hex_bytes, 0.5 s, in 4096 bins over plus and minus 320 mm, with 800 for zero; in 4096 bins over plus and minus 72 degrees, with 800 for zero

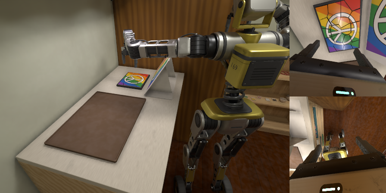R 557 184 1024, 0 100 0, 100 0 6, 110. L -112 431 1108, 0 100 0, 77 0 -64, 110. Base. Camera 1441, 0 54 84, 100 0 0

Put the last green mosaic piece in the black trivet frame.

8008008008008008000008057E57C1800800800007800800800
